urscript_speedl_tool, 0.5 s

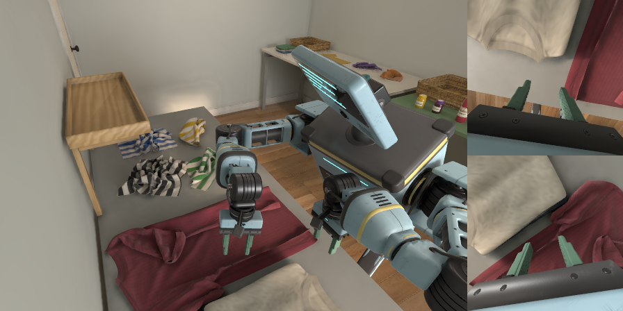R 9 662 505, -11 98 -17, -99 -12 -8, 51. L 271 674 542, -3 100 -2, -46 0 89, 55. Base. Camera 1611, 0 56 83, 100 0 0

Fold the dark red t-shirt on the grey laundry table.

speedl(in_tool([0.040, 0.043, 0.072, 0.05, -0.01, -0.50]), a=5) # right
rq_move(130) # right
speedl(in_tool([-0.046, 0.115, 0.075, 0.00, -0.05, 0.04]), a=5) # left
rq_move(128) # left
set_base([0.000, 0.000, 0.000])
